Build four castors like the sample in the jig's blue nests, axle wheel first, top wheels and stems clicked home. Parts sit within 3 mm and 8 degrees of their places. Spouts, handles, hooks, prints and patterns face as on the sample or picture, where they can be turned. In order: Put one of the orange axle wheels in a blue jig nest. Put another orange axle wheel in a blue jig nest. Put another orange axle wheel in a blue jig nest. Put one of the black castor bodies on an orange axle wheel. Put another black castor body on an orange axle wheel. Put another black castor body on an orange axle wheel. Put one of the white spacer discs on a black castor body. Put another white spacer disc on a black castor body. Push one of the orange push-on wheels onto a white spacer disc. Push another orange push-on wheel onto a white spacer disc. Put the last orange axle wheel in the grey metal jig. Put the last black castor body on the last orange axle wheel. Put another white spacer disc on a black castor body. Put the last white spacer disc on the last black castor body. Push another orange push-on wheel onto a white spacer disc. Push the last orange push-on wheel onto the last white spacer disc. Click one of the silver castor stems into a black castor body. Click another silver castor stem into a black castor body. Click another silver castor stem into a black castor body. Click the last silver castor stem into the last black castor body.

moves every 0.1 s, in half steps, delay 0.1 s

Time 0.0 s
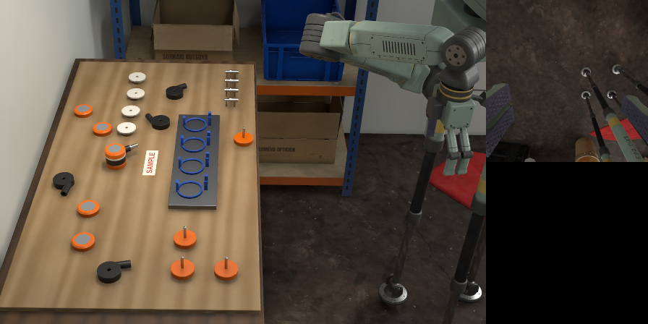C537 R604725558500600500481500598120e546692621

hold
B503501500
B511503500
B522506500
B534510500
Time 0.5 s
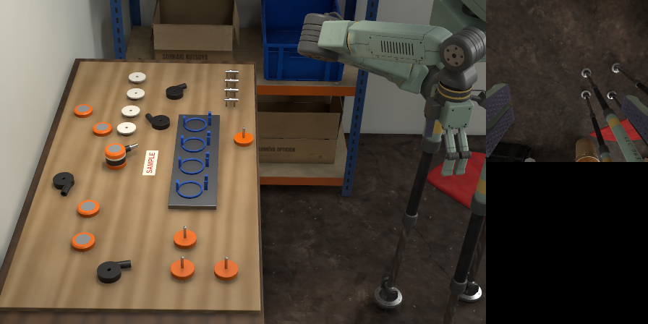C537 R601724557500600500481500598120e544692621

B544512501
B552515501
B557516501
B561517500
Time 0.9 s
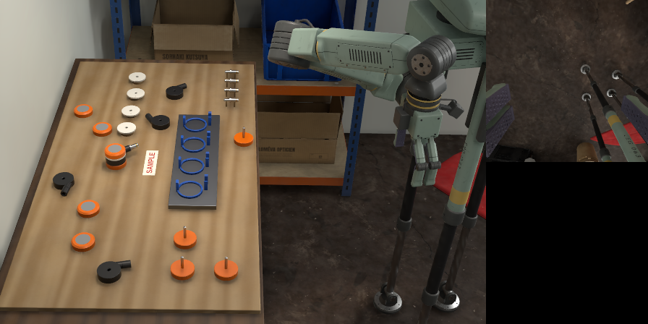C537 R583725548500600500481500598120e528692612

B565518501
B564518501
B562518501
B558517500
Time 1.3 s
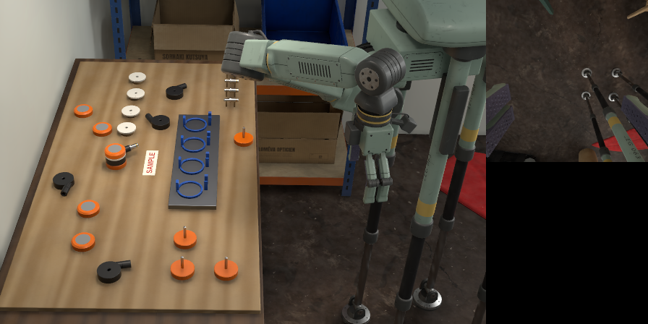C537 R558725535500600500481500598120e503692599

B553515500
B545512501
B536510501
B525507500
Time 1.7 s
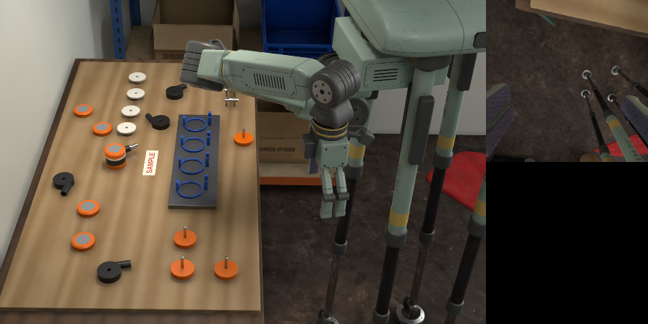C537 R538725525500600500481500598120e481692588

B515504500
hold
hold
hold
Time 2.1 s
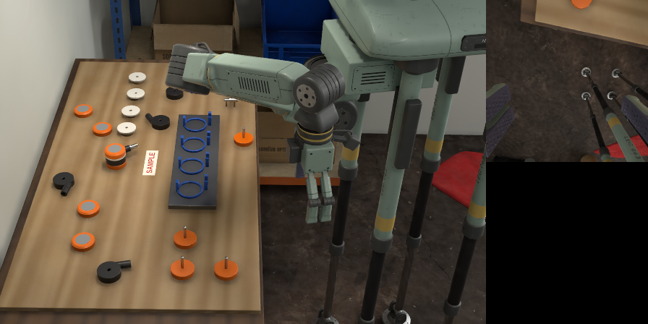C537 R533725522500600500481500598120e474692585

hold
hold
hold
R489506499500500500460
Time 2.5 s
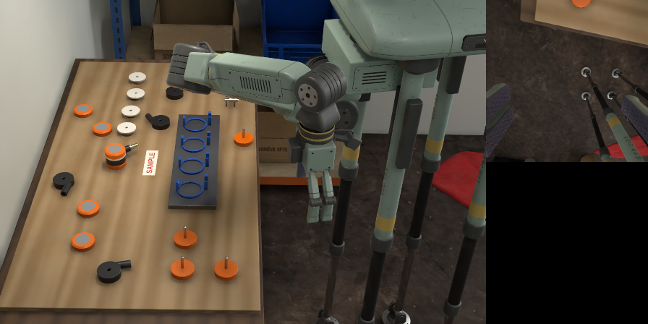C537 R533725522500600500481500598120e475692585

R476512499500500500460
R453524502500498500460
R433534501500496500460
R420542501500494500460e475528548
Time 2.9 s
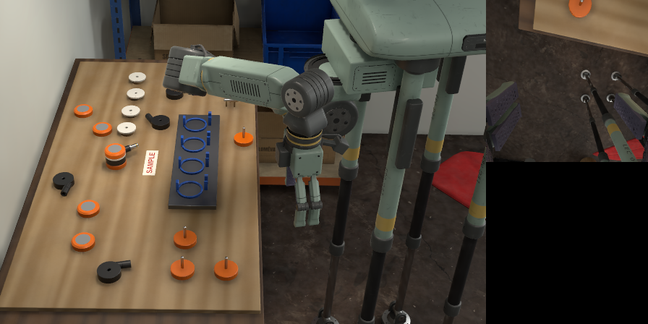C537 R526728522500600500480500598103e472695587

R413544500500494500460e481514558
R411546499499494502500e481522553
R413548500500492500500e485520549
R418556500500492500500e490512548
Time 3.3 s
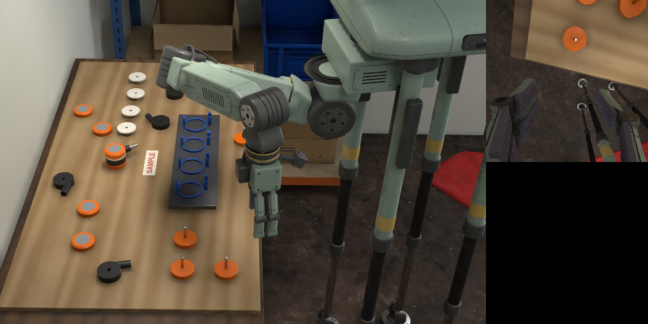C537 R507738522500600500475500597067e467701598

R427562500499494502500
R446570501499494502500
R464574501
R483558498499498502500
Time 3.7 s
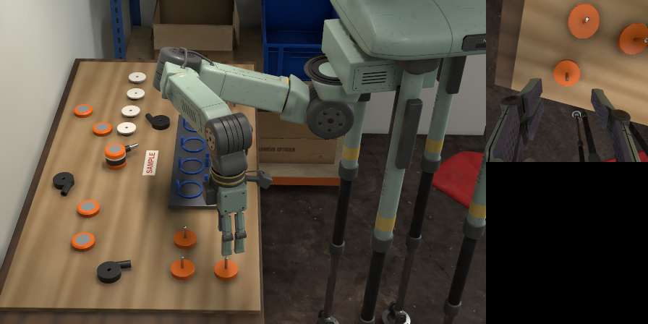C537 R493752522500600500470500595059e465707606

R496536500
R500516500
R500504500500500500500
hold
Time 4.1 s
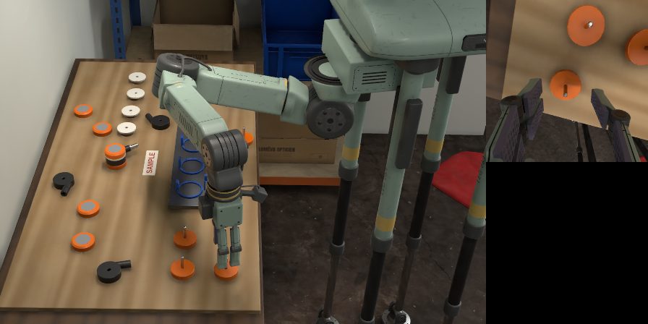C537 R492759522500600500470500595059e463711607

hold
R504512500
R509526500
R509542500
R504552500
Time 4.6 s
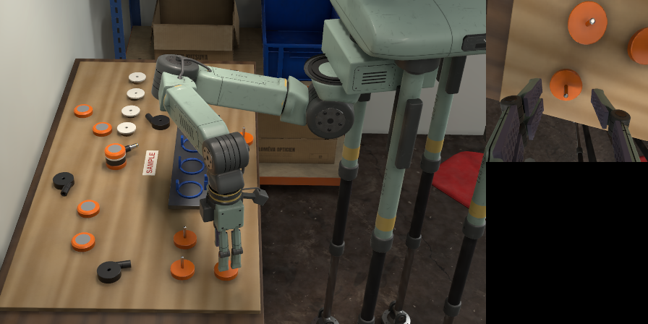C537 R493762522500600500470500595059e463713607

R503546499
R500528500
R500512500
hold
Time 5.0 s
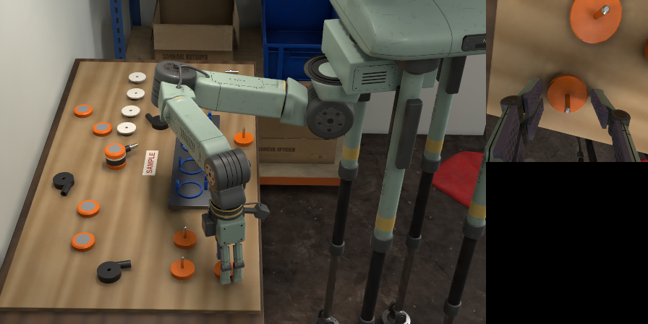C537 R494770522500600500470500595059e462717607

hold
R500500500500500500484
hold
hold
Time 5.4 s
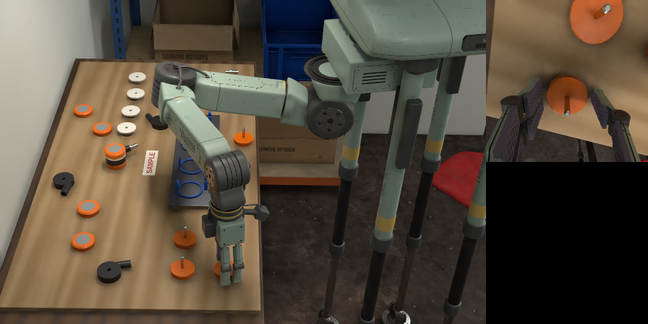C537 R494771522500600500470500595057e462717607

hold
hold
hold
hold
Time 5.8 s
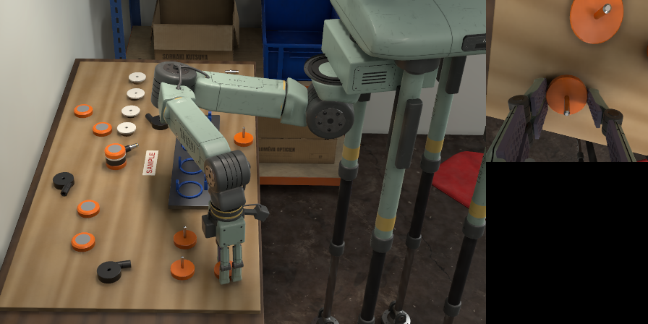C537 R494771522500600500470500595048e462717607

hold
R500488500
R499472502
R497446505
R496426513
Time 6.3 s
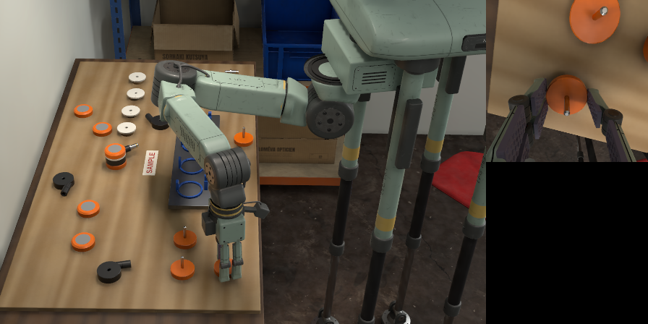C537 R494768522500600500470500595048e462716607

R486426538
R477440562
R469466583e510478594
R465490592e519476607
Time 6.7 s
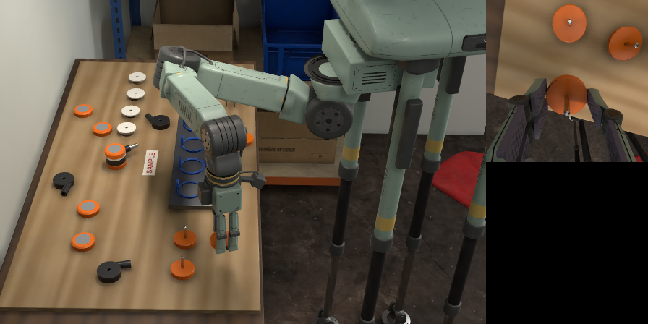C537 R491754530500600499470501595048e464710615

R463500595e521494612
R465500596
R465500596e534502605
R463500595e545490604
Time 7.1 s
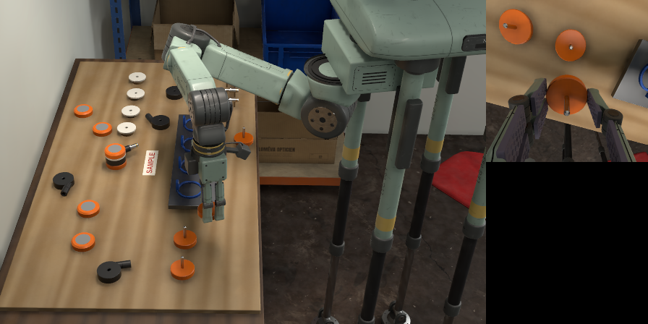C537 R483752550500600499469501595048e468709638

R463500595e548500599
R464500594e548512590
R465500590e559492584
R470500581e558488573
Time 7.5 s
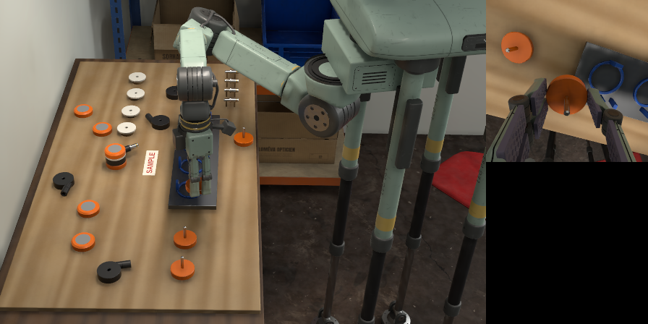C537 R475752571500600499470501595048e479709660

R478500558e541498549
R484500537
R492500516
hold
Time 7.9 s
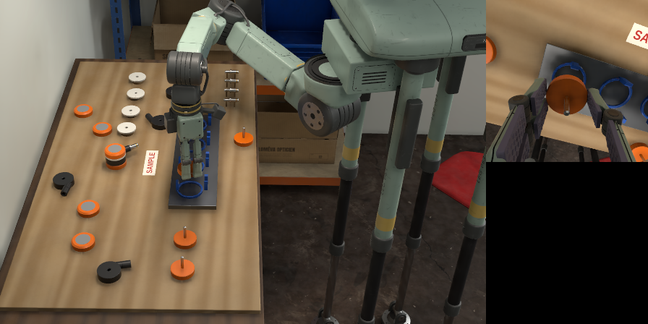C537 R471753584500600500469500595048e488708671

hold
hold
R503510499
R505524498
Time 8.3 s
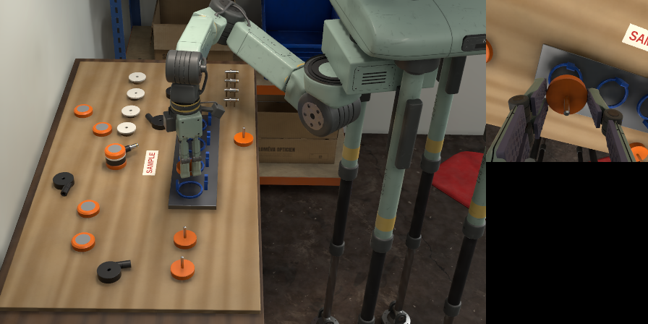C537 R470753585500600500470500595048e488709672

R507540499
R507550499
R503548499
R500540500
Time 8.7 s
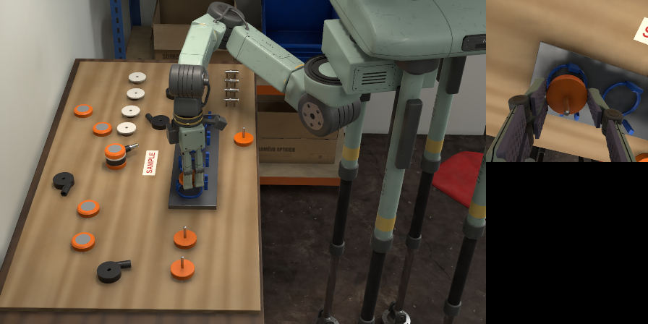C537 R472762584500600500470500595048e488712672

R500530500
R498520499
hold
hold
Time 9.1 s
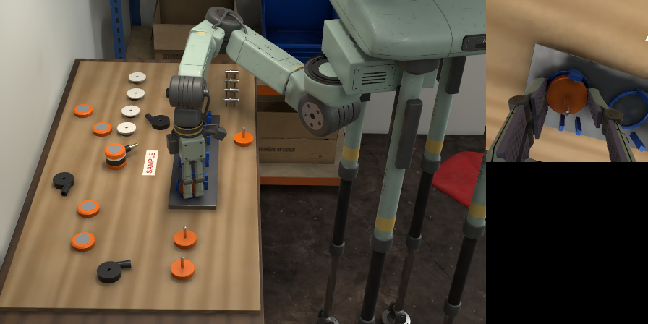C537 R471767584500600500470500595048e487716673

R500500500
hold
R500500500500500500511
hold
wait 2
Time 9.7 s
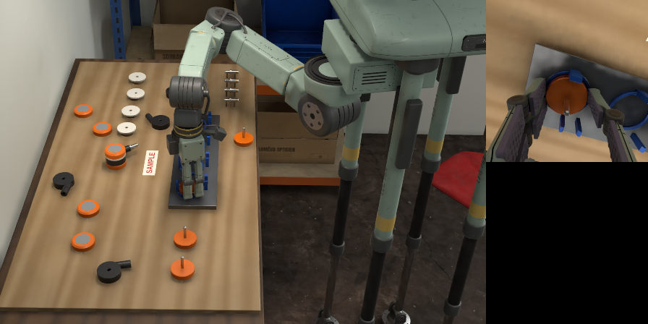C537 R471767584500600500470500595053e487716673

R500498500
R500486500
R500466500
R500440491
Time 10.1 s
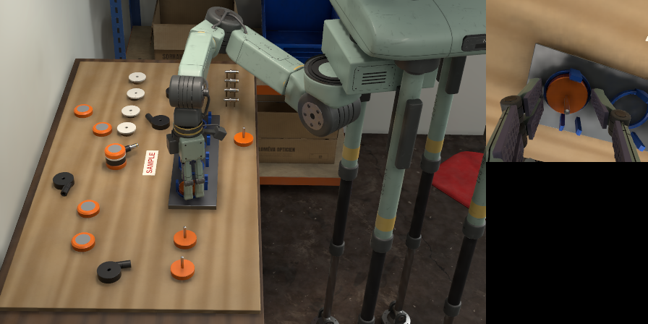C537 R471766584500600500470500595059e487715673

R500424478
R499442442
R500472407
R500494389
